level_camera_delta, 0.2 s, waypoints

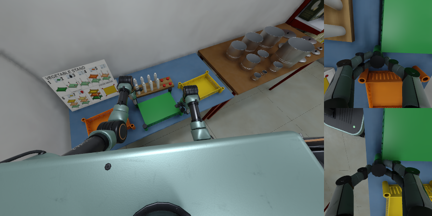R 159 736 356, 0 100 -1, -48 1 88, 24, tips 0 -21 145, 12 20 146, -12 20 146. L -212 735 427, 0 100 0, 40 0 -92, 23, tips 0 21 145, 12 -20 146, -12 -20 146. Base. Camera 827, 0 89 45, 100 0 0

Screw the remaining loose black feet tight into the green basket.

R499500500501602500485t500510497i500493498m500493498 L498500500500602500485t500489496i500509497m500508498 B500501499
